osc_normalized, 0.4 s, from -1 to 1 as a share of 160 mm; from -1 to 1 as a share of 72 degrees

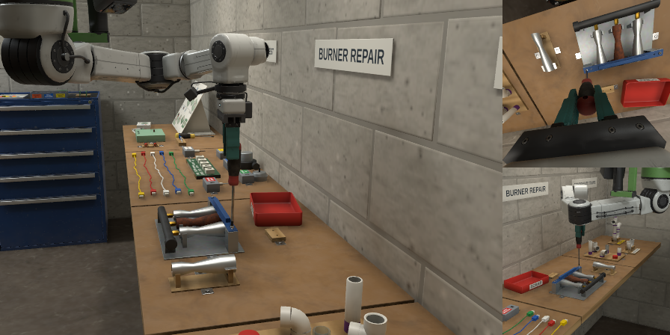R 719 -17 243, 0 0 -100, 5 100 0, 31. Base. Camera 476 -1125 481, 25 94 -23, 97 -25 1

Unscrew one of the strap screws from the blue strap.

[0.011, -0.005, 0.000, -0.001, 0.000, 0.705, 1.00, 0.000, 0.000, 0.000]
